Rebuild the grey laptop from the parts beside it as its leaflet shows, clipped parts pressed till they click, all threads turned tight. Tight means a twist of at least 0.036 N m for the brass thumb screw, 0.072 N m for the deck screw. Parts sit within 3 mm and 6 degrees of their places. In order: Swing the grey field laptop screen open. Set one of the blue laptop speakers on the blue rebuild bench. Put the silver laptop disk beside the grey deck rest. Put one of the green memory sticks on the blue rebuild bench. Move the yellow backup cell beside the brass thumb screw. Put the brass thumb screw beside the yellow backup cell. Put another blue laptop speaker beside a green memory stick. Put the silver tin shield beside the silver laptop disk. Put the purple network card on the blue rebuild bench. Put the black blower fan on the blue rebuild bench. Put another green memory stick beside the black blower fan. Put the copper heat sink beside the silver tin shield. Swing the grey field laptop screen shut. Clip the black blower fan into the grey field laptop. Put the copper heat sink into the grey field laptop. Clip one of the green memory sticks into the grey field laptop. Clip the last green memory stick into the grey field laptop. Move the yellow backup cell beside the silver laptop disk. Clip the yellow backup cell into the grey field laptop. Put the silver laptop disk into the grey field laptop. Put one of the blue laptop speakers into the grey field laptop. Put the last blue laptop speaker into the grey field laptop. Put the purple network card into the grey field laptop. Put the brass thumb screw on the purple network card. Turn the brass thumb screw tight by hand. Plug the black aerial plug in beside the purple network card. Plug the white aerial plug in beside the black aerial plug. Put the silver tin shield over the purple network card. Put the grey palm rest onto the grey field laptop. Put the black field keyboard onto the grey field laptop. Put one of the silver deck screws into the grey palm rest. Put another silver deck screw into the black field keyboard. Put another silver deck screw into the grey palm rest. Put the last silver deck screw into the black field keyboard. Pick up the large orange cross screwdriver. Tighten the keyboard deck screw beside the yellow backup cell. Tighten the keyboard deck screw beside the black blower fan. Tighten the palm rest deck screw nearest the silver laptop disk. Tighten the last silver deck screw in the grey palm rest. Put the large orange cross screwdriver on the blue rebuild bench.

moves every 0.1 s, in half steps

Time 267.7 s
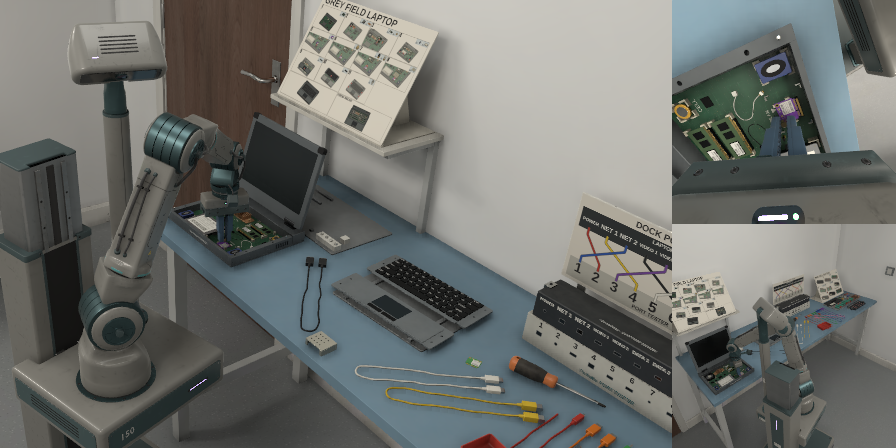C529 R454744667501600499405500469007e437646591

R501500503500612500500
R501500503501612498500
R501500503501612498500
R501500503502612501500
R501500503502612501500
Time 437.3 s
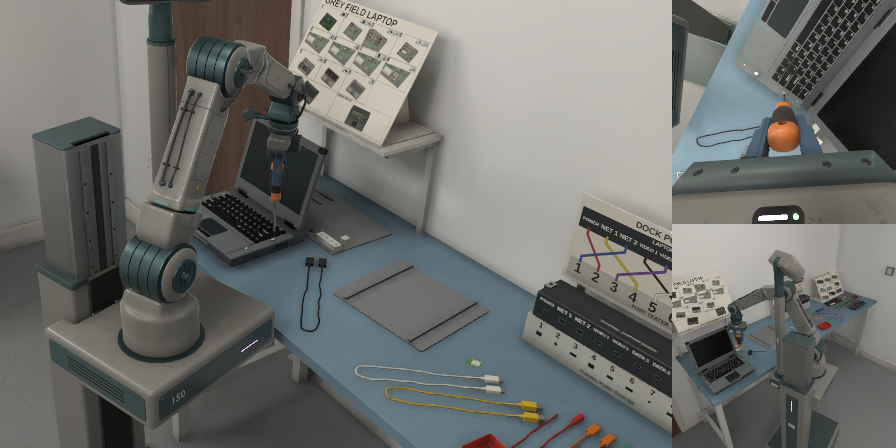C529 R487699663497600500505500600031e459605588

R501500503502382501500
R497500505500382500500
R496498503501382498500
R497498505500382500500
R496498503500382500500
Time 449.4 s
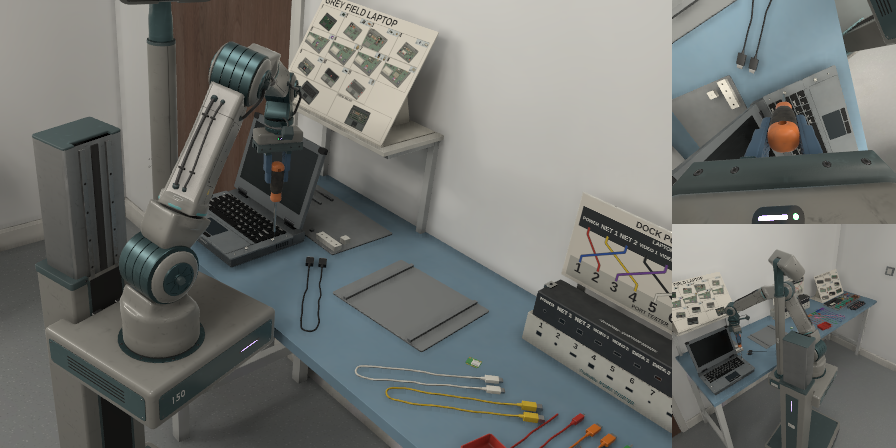C529 R485699665502600496412500453031e469608587

R496498495502382501500
R497500496500382500500
R497500496500382500500
R497500496500390500500
R499498493503432499500
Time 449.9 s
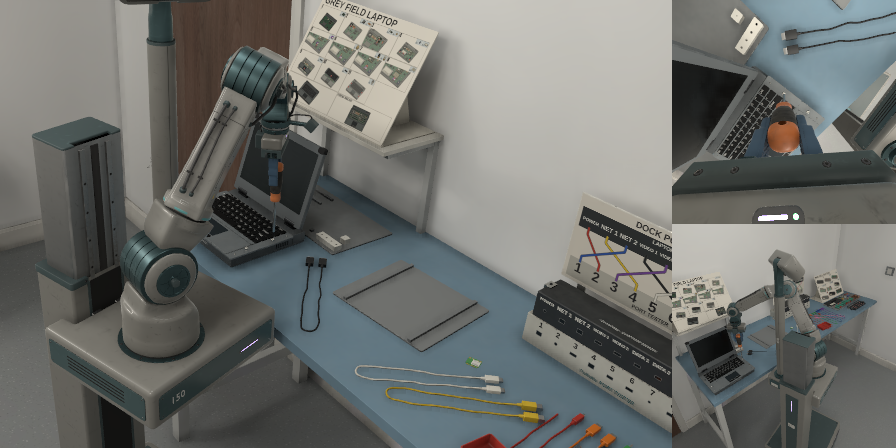C529 R485699664504600499495499400031e475608583

R501498498502474501500
R497498501500496500500
hold
hold
hold
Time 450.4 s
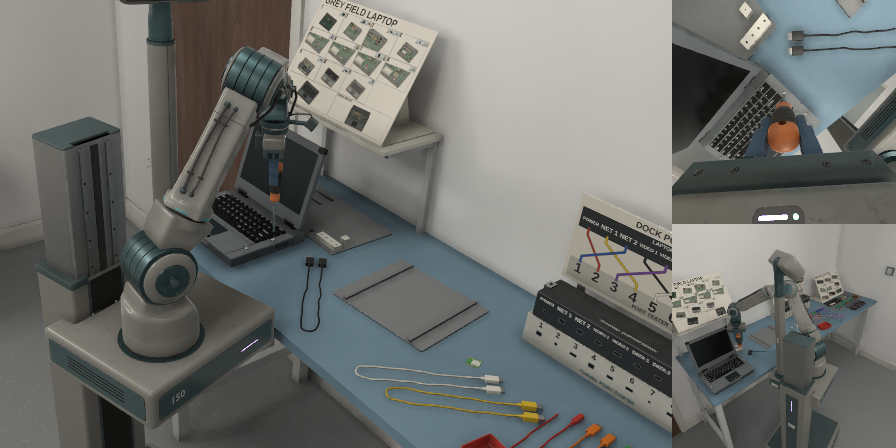C529 R485699664504600499499499400031e475608582

hold
R501506498
R501510498
R501514498
R500512500500508500500
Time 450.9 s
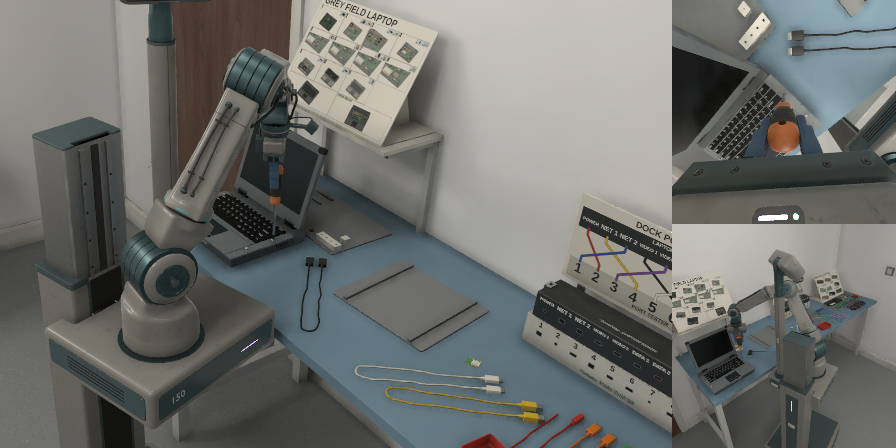C529 R485701663504600499499499400031e476609583

R500508500500548500500
R501506503500592500500
R502506505498614499500
R503506506498620499500
R505506503500620500500e472498517
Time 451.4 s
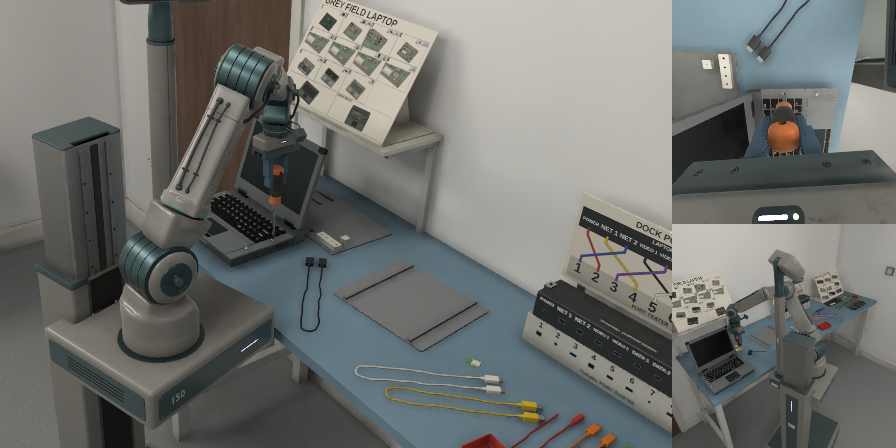C529 R485702664502600496422499437031e472608586

R505506503501620498500
R506506501501620498500
R506506501501620498500
R507506499501620498500
R506506501499620497500
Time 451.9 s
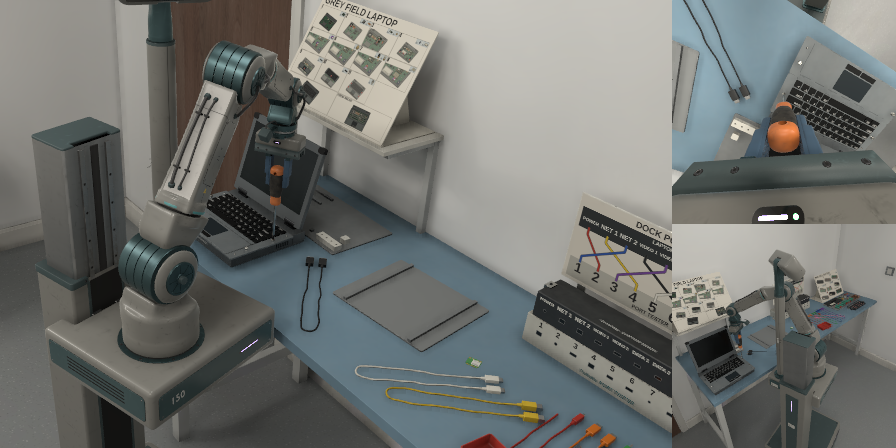C529 R486702664498600496409499541031e466608589

R505506498499620497500
R505506498499620497500
R506506497499622497500
R505506496499622497500
R501506494500620496500
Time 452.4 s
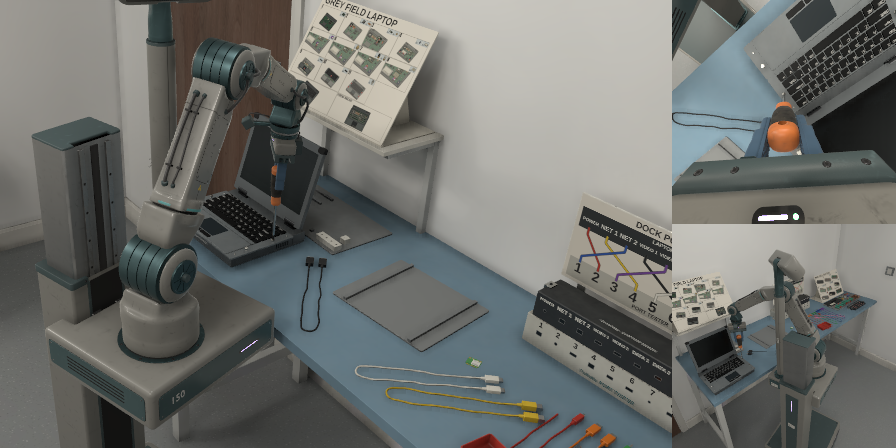C529 R487702663495600500495500600031e461606589

R499506493500620496500
R499506493499620497500
R500506496498620499500e469496506
R498506499497620498500
R497506498497620498500
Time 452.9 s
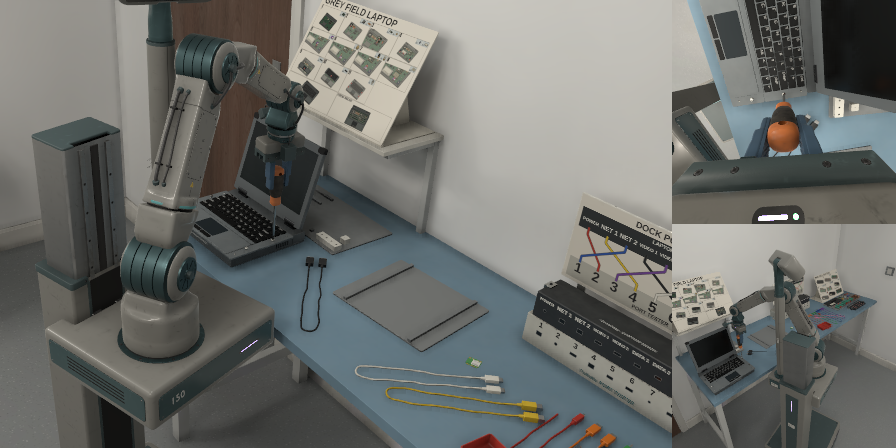C529 R486701662499600503586500550031e454604589

R497506496498620499500
R497504498498614499500
R498498499498572499500
R500492500498520499500
R504488497500458500500
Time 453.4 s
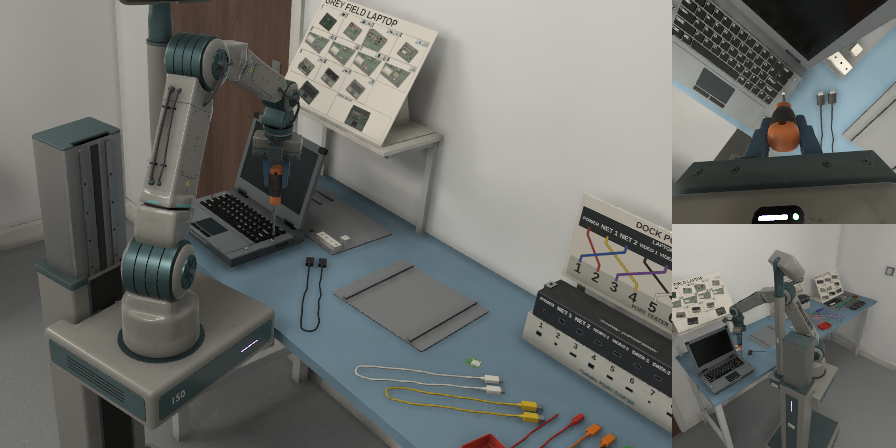C529 R486701662501600503600499493031e449604589

R505488498500408500500
R505492503500386500500
R503496502500382500500
R504498500502382501500
R503498502502382501500
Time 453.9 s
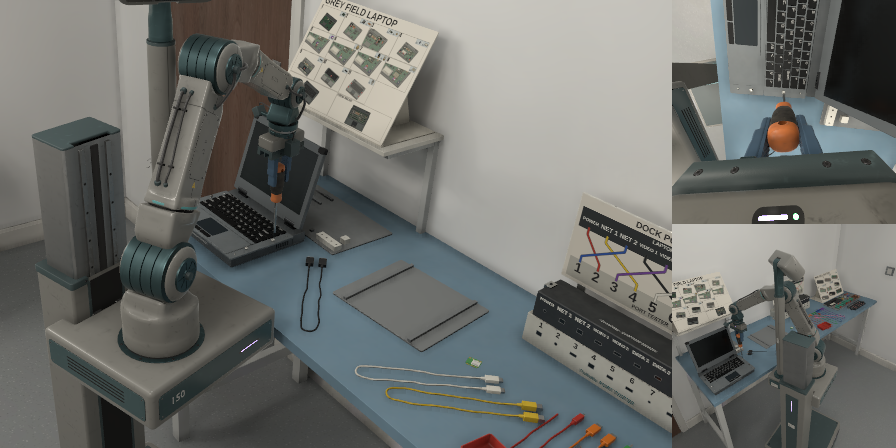C529 R487699662497600502556500583031e455604588

R501500503501382498500
R498500503501382498500
R500500504500382500500
R500500504500384500500
R499500506500384500500
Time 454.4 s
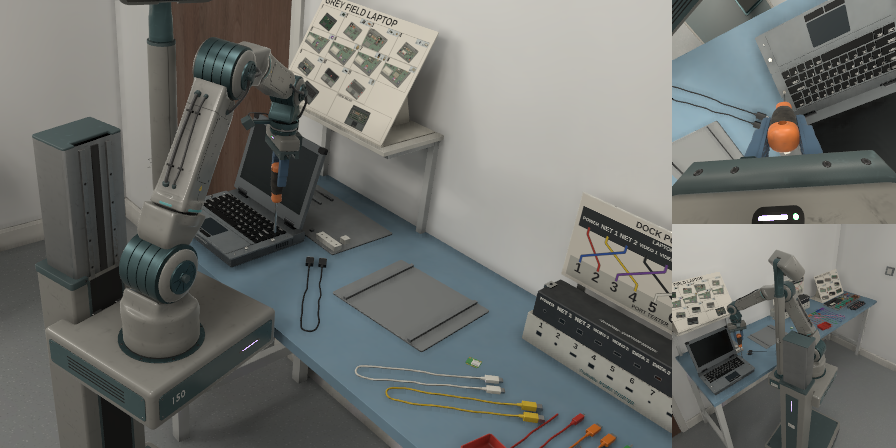C529 R487699664497600498453500588031e462606588

R497498505500382500500
R496498503500382500500
R496500503500382500500
R495500502500382500500
R494500499500382500500e513500493
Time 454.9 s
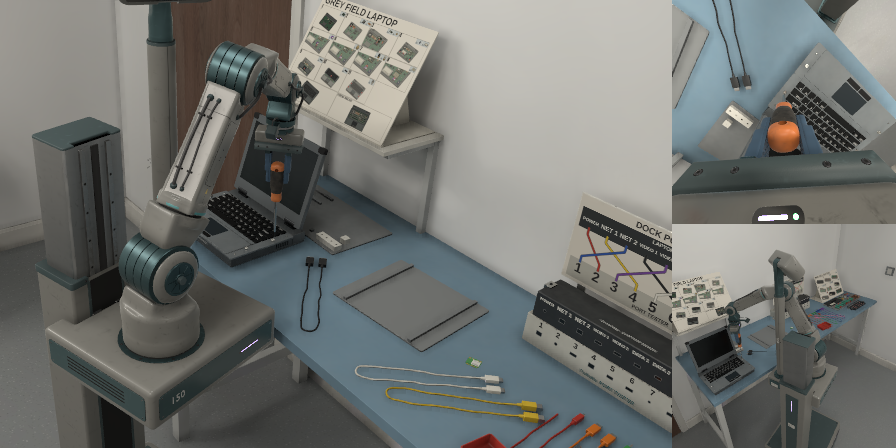C529 R486699665500600496400500498031e467608588

R496500495502382501500
R496498495502382501500
R497498498500382500500
R497500498500382500500
R497500498500382500500
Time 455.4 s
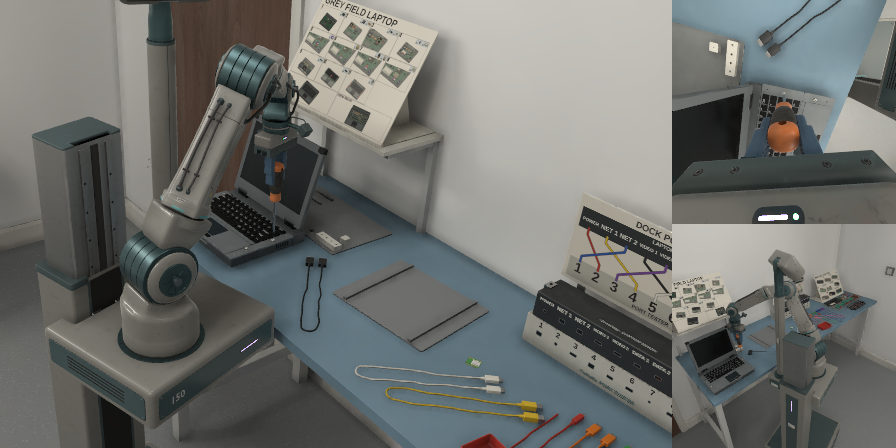C529 R485699664503600497455499410031e472608585

R497500496500390500500
R496498495501430498500
hold
R501498498502496501500
R503500499
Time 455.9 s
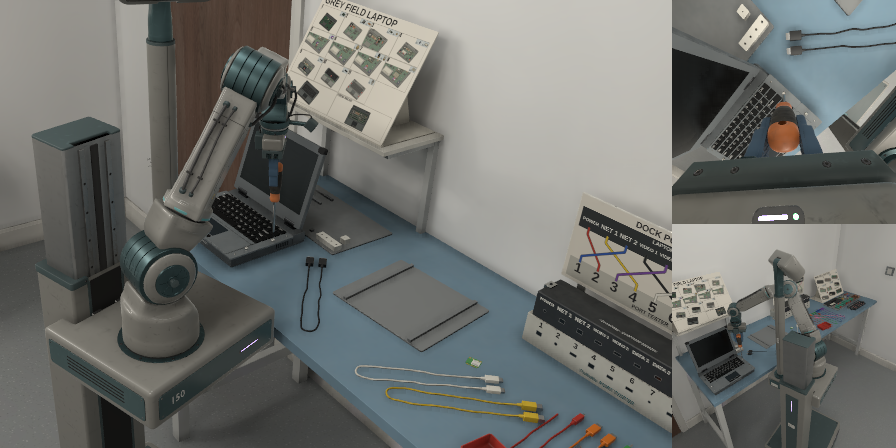C529 R485699663504600500496500400031e475608582

hold
hold
R500504500
R502510501
R500514500
R500512500500508500500
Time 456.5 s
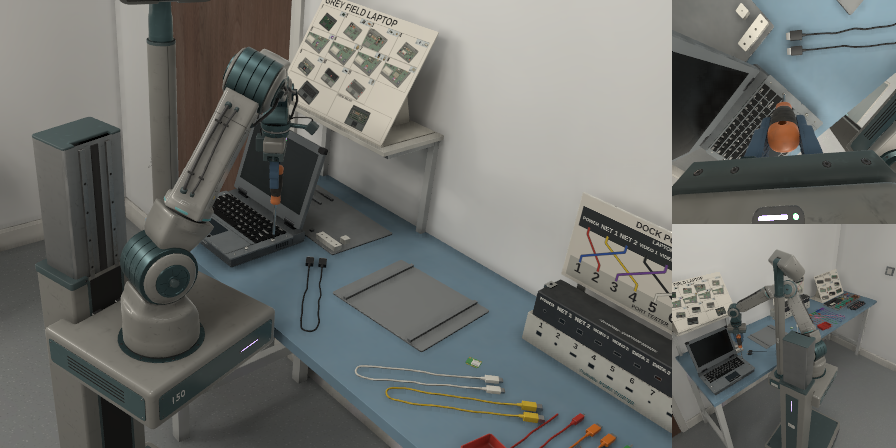C529 R485701663504600500496500400031e476609583

R499506502500544500500
R499504506498584499500
R501504507498606499500
R504504505500610500500
R508504502502610501500
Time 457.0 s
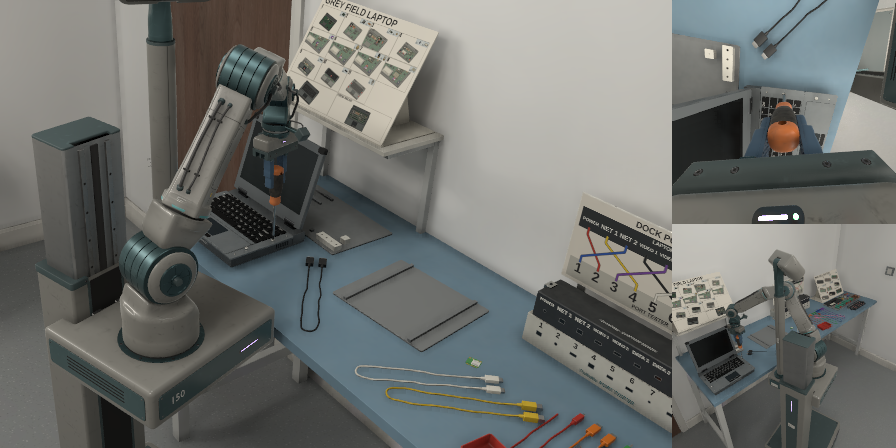C529 R485702664503600496432499427031e472609586

R504504505501610498500e474496513
R504504505499610497500
R506504501501610498500
R508504498503612499500
R507504499501608498500
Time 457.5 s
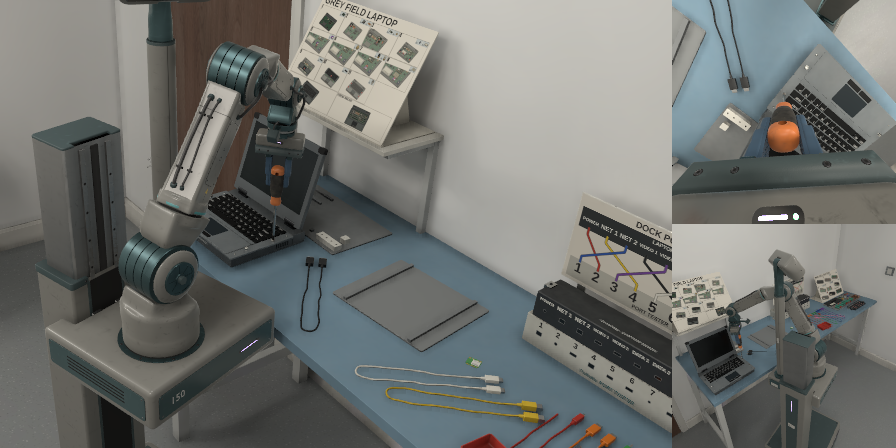C529 R486702664498600496402499519031e467608589

R505504503499584497500
R502504501500560496500
R503504499502550497500
R503504499502548497500
R506504501501546498500
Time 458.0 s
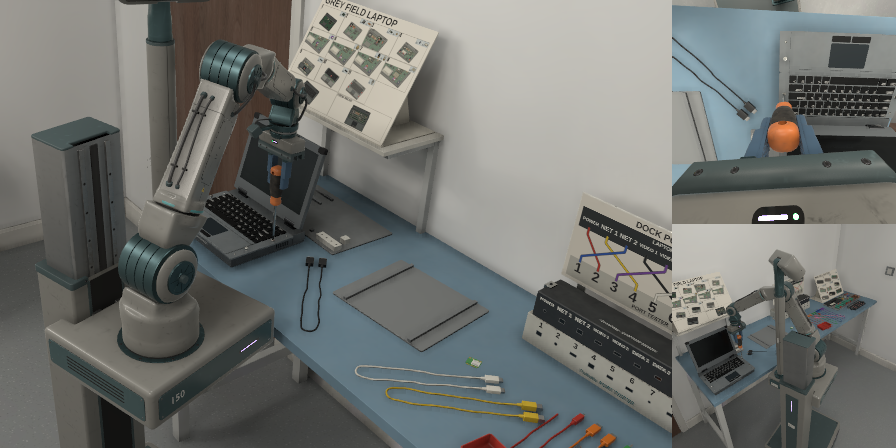C529 R487702664496600496429500571031e464607589

R503504499502546497500
R504504497502548497500
R504504497502546497500
R503504502499536497500
R500500500500500500500
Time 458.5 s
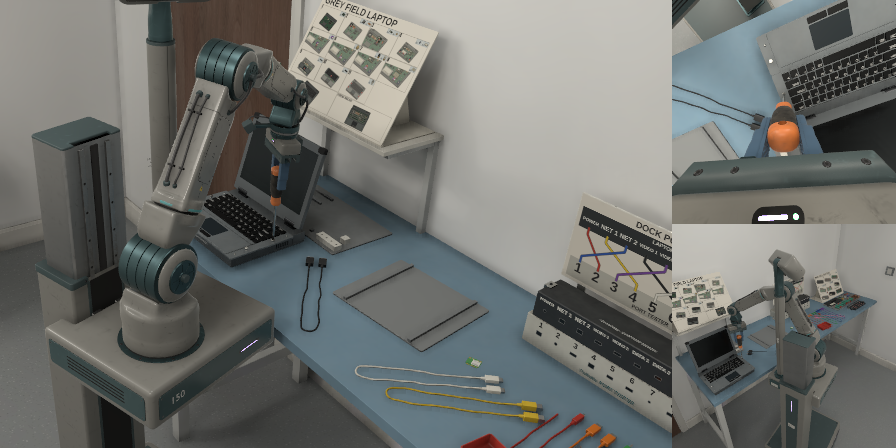C529 R487702664495600498461500592031e463607589

hold
hold
hold
hold
hold
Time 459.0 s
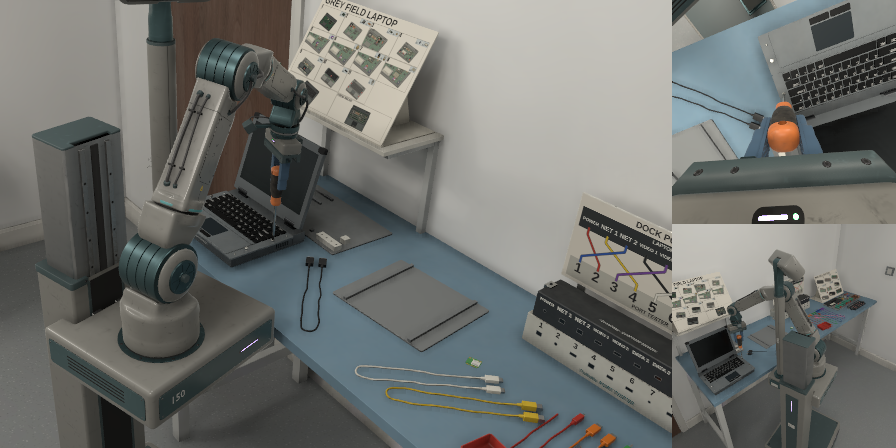C529 R487702664495600498456500590031e463606589

Re508502498
Re523504492
Re534506489
Re537506487
R501500498e537508487
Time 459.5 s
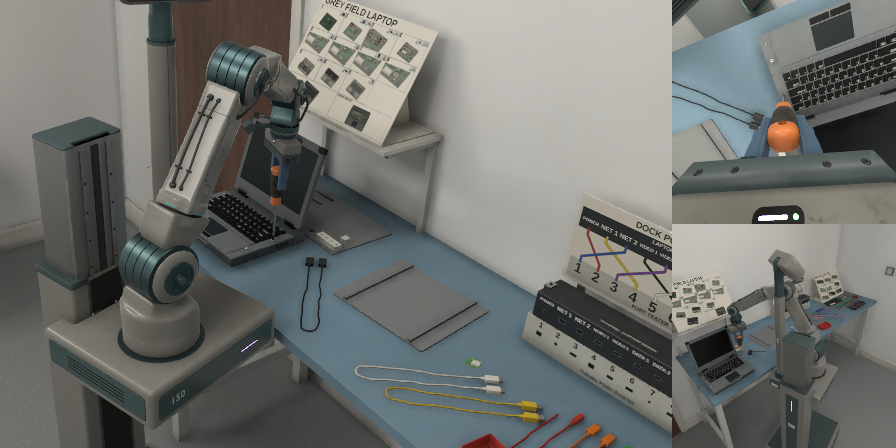C529 R487702664496600498456500590031e469607587

Re539510488
Re541512489
R501500498e541514489
Re544516488
R501496498e537516491
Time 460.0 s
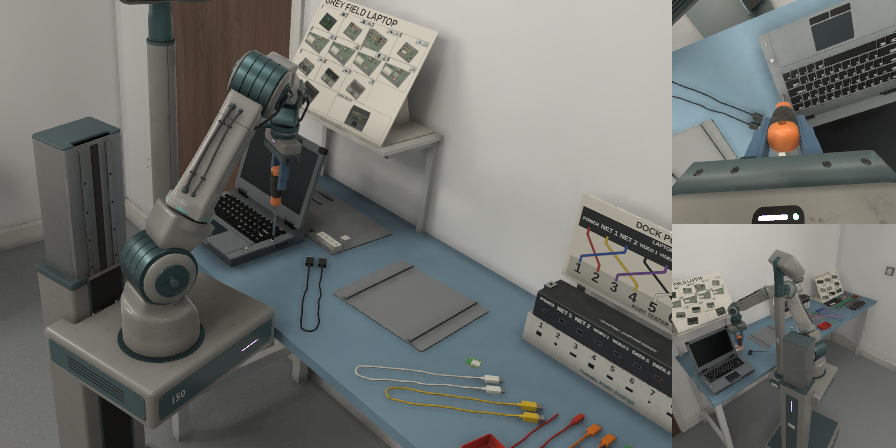C529 R487702664495600499456499590031e479611583

R501492498e519508495
R496484503498496499500
R491474508500486500500
R478470522500468500500
R463476541500440500500
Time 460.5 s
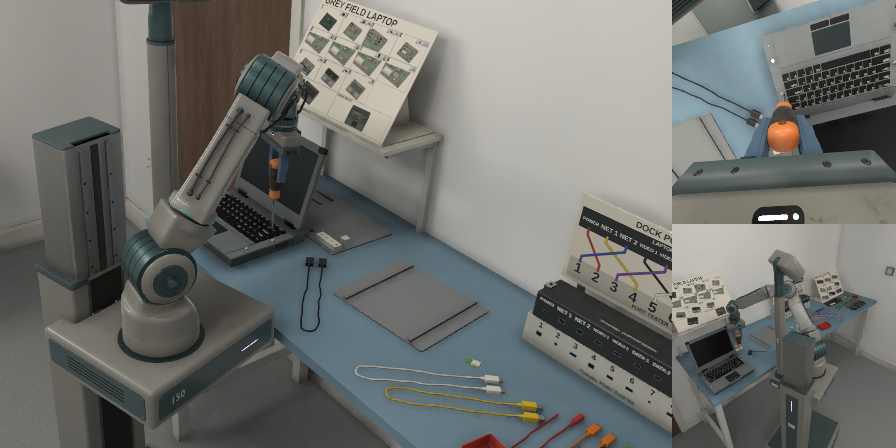C529 R485697666496600498446500584031e481612583

R446486559500416500500
R436494565503402499500
R434498568503394499500
R434500573502390501500
R431500578500390500500e492562580
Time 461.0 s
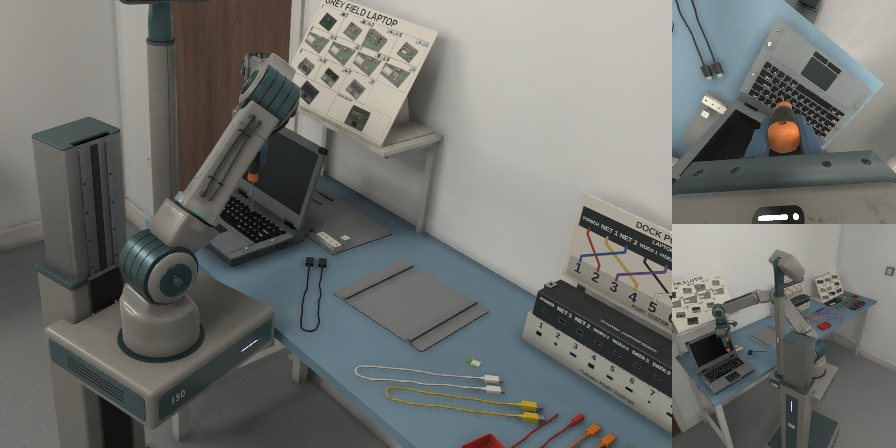C529 R469695683499600495400499510031e482623600

R432500572503392499500
R432500572503392499500
R434500576502390501500
R433500577502390501500
R431500574503392499500
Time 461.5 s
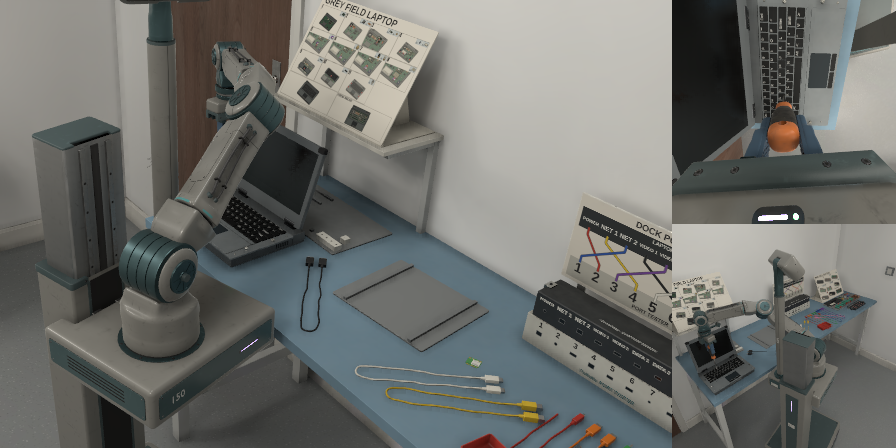C529 R451695704503600496439499421031e472639621

R437502568503400499500
R448508556503416499500
R464512539503438499500e457546535
R483512522502466501500e482536520
R494510510500488500500e495522509
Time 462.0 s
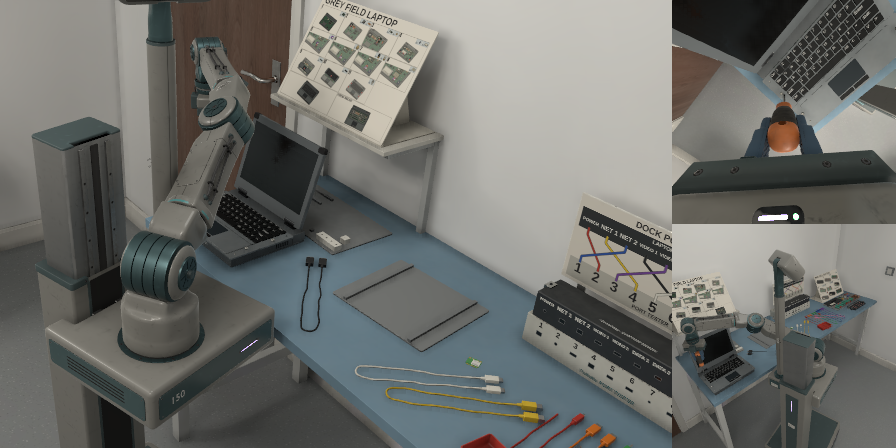C529 R439698717505600499501499400031e458651633

R496504503e500506500
hold
hold
hold
hold
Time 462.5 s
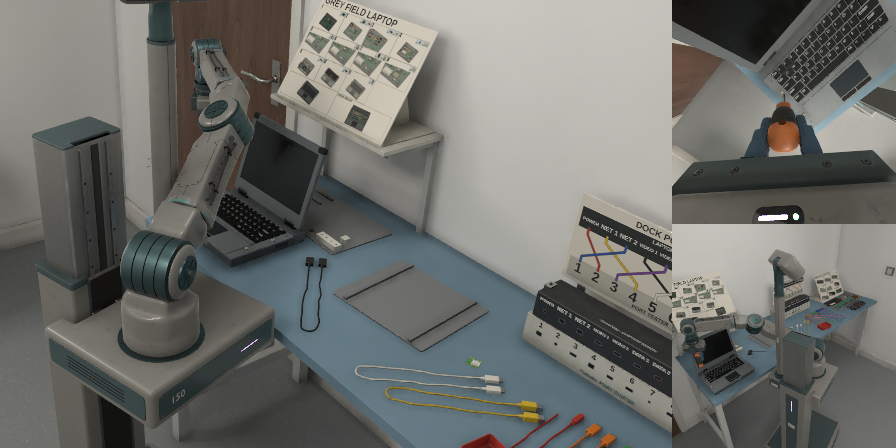C529 R439698717505600500502500400031e457652633

Re504508500
hold
R502500501e508516502
R501502503e503516502
R500508504e497512501
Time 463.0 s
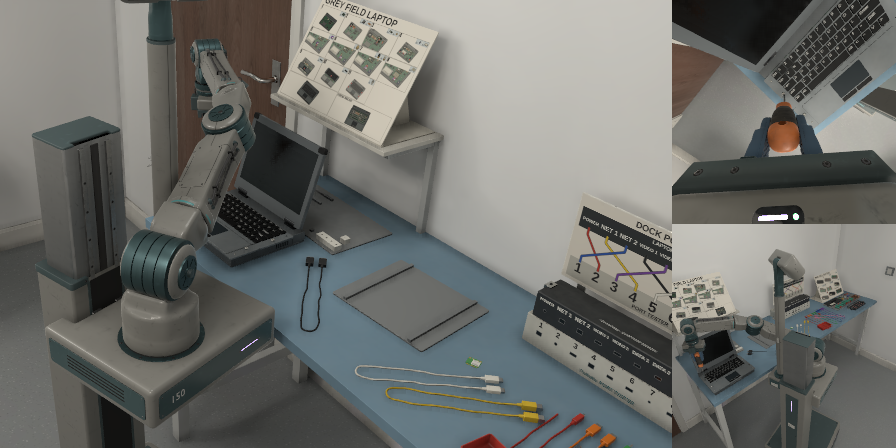C529 R439699718505600500502500400031e459655634

R499508502
R497508498501500498500
R498508499
R500508500
R500508500
